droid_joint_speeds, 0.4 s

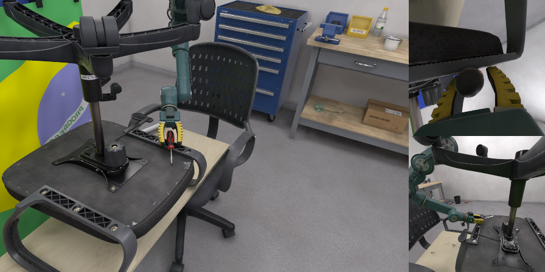R joints 54 -60 1 111 3 13 -3, 43 -170 778, 52 -74 -42, 82 57 0, 43. Torso joints 318. Base. Camera 529 -955 1425, -34 76 -55, 89 45 7

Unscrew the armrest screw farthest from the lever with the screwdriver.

[-0.03, 0.36, -0.18, -0.58, 0.06, 1.05, -0.02, 0.54, -0.002, 0.000, 0.000, 0.000]
